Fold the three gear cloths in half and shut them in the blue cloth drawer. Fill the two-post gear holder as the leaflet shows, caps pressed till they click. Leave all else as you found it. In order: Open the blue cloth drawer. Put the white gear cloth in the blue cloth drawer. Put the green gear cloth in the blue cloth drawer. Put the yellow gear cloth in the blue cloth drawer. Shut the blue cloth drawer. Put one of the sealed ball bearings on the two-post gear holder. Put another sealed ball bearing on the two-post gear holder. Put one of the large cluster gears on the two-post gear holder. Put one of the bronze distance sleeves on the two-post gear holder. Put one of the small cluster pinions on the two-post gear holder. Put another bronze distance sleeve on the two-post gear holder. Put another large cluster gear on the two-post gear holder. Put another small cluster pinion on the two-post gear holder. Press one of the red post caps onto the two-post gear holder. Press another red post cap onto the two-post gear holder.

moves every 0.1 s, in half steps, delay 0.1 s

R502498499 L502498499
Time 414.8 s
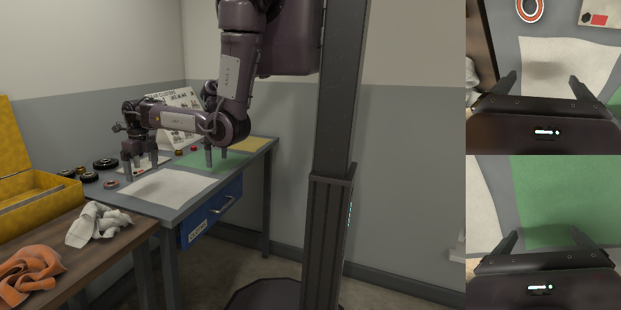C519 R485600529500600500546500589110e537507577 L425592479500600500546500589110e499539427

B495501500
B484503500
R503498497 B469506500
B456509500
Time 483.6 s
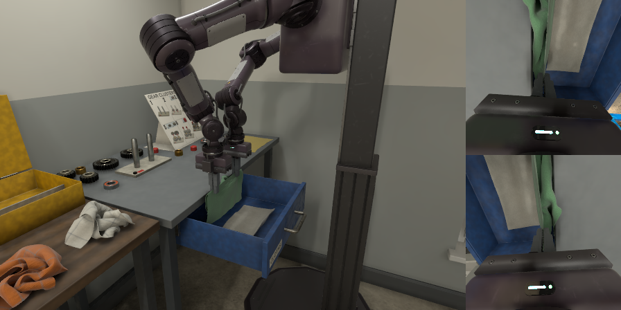C519 R504605506501600500411501546002e524497566 L486605470501600500589499454002e469491412

hold
hold
hold
R503498503 L503500503
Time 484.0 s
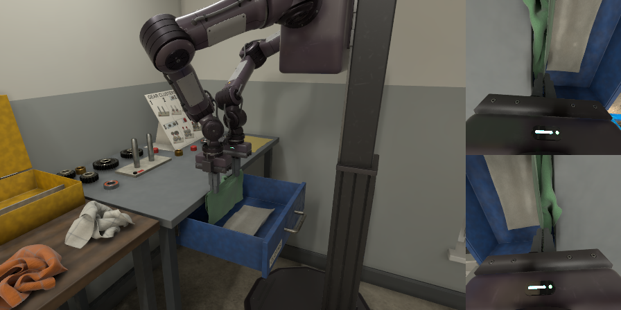C519 R504605506501600500411501546002e524497566 L486605470501600500589499454002e469491412

R504498505
L503498503
hold
hold
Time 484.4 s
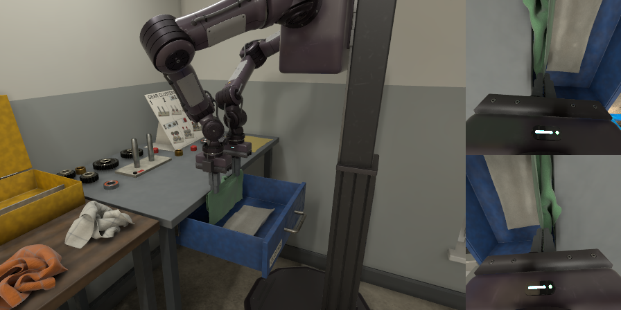C519 R504605506501600500411501547002e525497566 L486605470501600500589499454002e469491412

hold
hold
hold
hold
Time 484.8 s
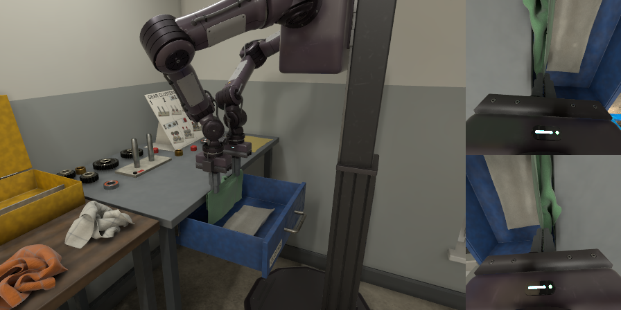C519 R504605506501600500411501546002e525497566 L486605471501600500589499454002e469491412

hold
hold
hold
hold
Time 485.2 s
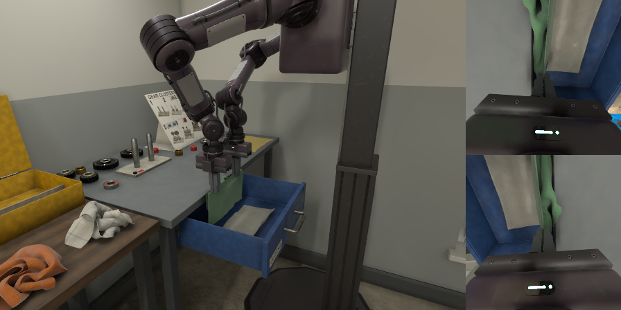C519 R504605506501600500411501546002e525497566 L486605471501600500589499454002e469491412

hold
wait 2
R508496499 L507496497
R513492494 L513492494
R520490491 L518488492
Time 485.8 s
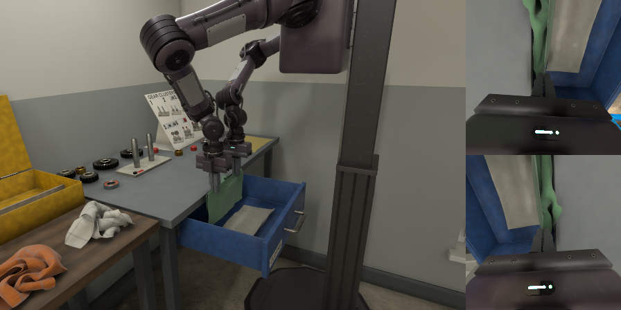C519 R504605506501600500411501546002e525497566 L486605470501600500589499454002e469491412

R524488490501498502500 L522488490
R524486490 L524488490
R522488490 L522488490
R518490492 L518490492
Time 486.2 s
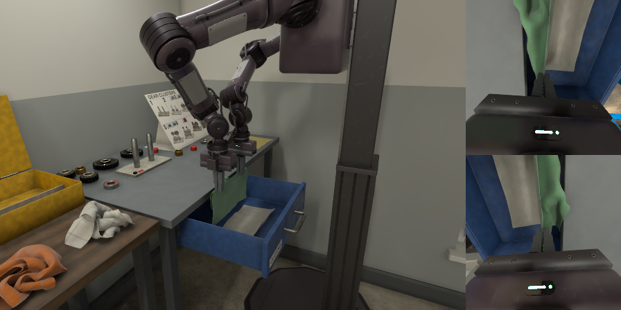C519 R509603504500600500411500546002e525497567 L490603468500600500589500454002e470490409

R515492496 L515492494
R510496498 L507494497501502502500
hold
hold
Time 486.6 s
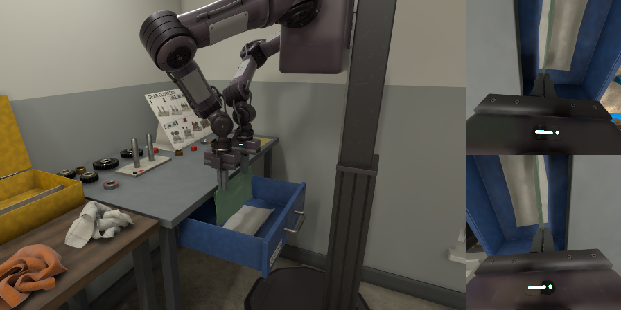C519 R511601502500600500411500546002e525497567 L493601467500600500589500454002e471490408

hold
L503500501
R503498501
hold
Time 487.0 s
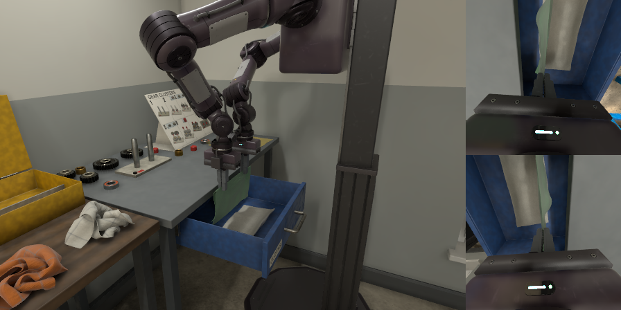C519 R511601502500600500411500546002e525497567 L493601467500600500588500453002e471490408

hold
hold
hold
hold
